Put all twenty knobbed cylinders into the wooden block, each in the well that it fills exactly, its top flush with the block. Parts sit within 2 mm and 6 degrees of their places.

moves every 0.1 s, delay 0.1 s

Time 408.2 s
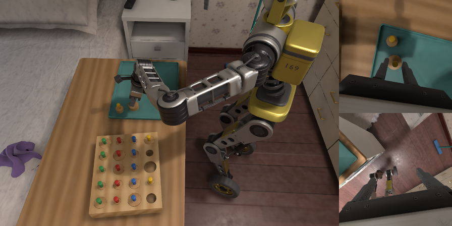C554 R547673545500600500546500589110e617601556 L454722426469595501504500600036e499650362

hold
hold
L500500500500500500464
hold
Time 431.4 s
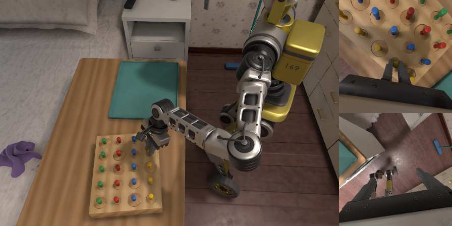C554 R548673545500600500546500589110e617601556 L477716361474595482443500582015e545650326

L500503500500500500522
hold
hold
hold
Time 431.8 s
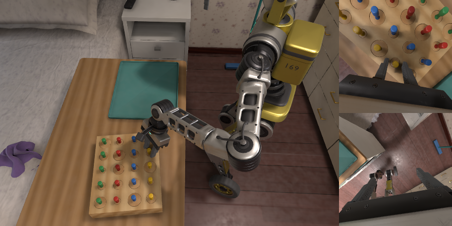C554 R547673545500600500546500589110e617601556 L477717361474595482443500582037e545650326

L500491501
L500476500
L500461500
L501451500
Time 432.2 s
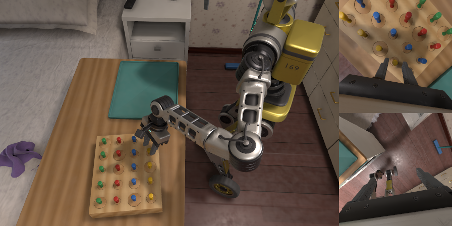C554 R547673545500600500546500589110e617601556 L477710361474595482443500582037e546650326

L500450500e498504501
L500457500
L500471500
L500487500500500499500
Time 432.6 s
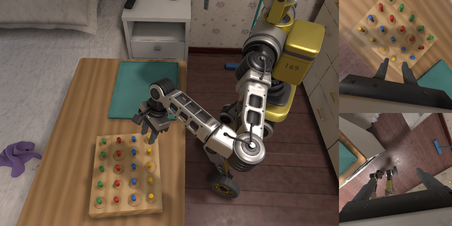C554 R547673545500600500546500589110e617601556 L477691361474595482443500582037e546651326

hold
hold
hold
hold
